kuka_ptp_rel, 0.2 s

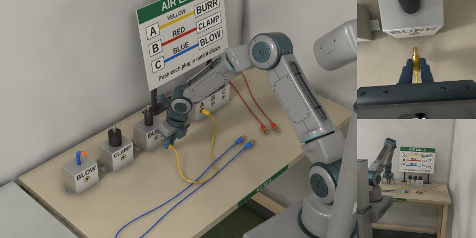R joints 8 47 26 97 -43 28 37, 658 110 898, 30 4 -95, 14 -99 0, 15. Torso joints 558. Base. Camera -625 1025 2147, 65 -48 -59, -60 -80 0

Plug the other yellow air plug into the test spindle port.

PTP_REL {A1 0.23, A2 0.12, A3 0.32, A4 -0.12, A5 -0.34, A6 0.19, A7 0.17}
GRIP(0.0)
